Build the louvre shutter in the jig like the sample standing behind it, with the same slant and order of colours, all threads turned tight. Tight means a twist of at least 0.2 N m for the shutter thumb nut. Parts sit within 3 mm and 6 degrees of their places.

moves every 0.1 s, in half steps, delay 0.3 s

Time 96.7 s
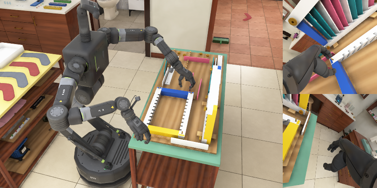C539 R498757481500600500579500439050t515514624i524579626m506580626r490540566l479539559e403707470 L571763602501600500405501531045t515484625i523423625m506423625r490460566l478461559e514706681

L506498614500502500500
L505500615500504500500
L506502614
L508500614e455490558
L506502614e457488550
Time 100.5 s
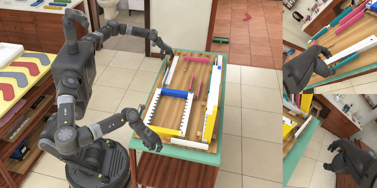C539 R511757466500600500590500457050t515514624i524579626m506580626r490540566l479539559e421707437 L544766692501600500401500516045t515484625i523423625m506423625r490460566l478461559e445703703

hold
hold
hold
hold
hold
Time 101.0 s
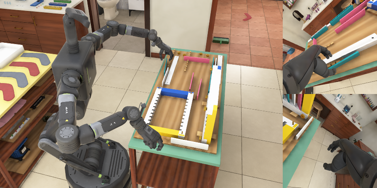C539 R512757468500600500590500457050t515514624i524579626m506580626r490540566l479539559e422707436 L544767693500600500401500515045t515484625i523423625m506423625r490460566l478461559e444703702

hold
L500504500t500494500i500506500m500506500
L501508498t500489500i500511500m500511500
L499510497t500491499i500504500m500504499r500500499
L501510498t500499500i500501500m500501500r500499500
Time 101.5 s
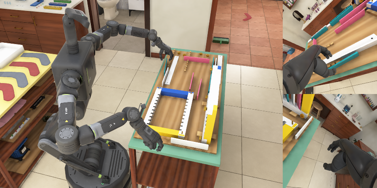C539 R512757467500600500590500457050t515514624i524579626m506580626r490540566l479539559e422707435 L544767693500600500401500515045t515484625i523423625m506423625r490460566l478461559e444703702

L500510500t500497500i500503500m500503500r500499500
L501512498t501491498i500507499m500506499r500500499
L498512499t500499500i500502500m500502500r500501500
L499512497500502500500t500495499i500503499m500502499
L501514498t501488497i499506498m500506498r500500498l501500498
